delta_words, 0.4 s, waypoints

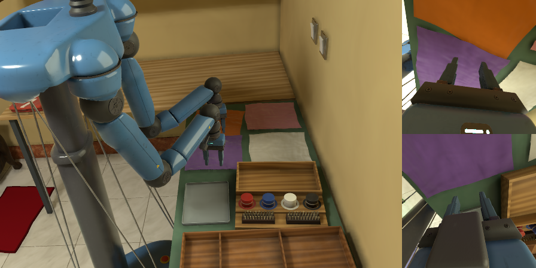R -32 957 1269, 0 100 -1, 98 0 -20, 48. L -14 958 1502, 0 100 0, 99 0 10, 50. Base. Camera 1798, -5 54 84, 100 9 0

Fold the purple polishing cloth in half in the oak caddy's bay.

R left 1 down 4 away 44 ccw 9 L left 10 down 3 away 5 cw 8
